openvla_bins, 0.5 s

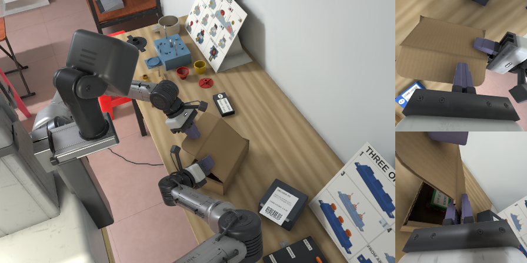R 35 103 1214, 65 -45 61, 52 -32 -79, 7. L -12 9 1212, 53 71 46, -47 70 -54, 0. Base. Camera 1116, -7 -64 -76

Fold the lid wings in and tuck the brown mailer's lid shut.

128 128 128 128 128 128 0 127 154 162 128 128 128 0 128 128 128
